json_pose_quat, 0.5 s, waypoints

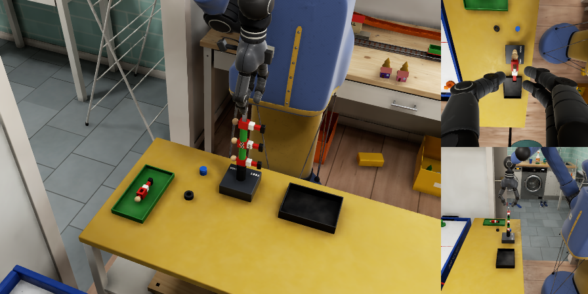R 649 39 323, 1 -1 -100, -100 6 -1, 33, tips 0 -29 177, 15 27 178, -15 27 178. Camera 1595 313 1042, -70 -26 -67, -36 93 2
{"arm": {"position": [0.649, 0.039, 0.323], "rotation": [0.002, 0.686, -0.727, 0.006], "gripper": 0.033, "thumb": [0.000, -0.029, 0.177], "index": [0.015, 0.027, 0.178], "middle": [-0.015, 0.027, 0.178]}}

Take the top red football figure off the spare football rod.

{"arm": {"position": [0.649, 0.038, 0.256], "gripper": 0.030, "thumb": [0.000, -0.027, 0.177], "index": [0.015, 0.025, 0.178], "middle": [-0.015, 0.026, 0.178]}}
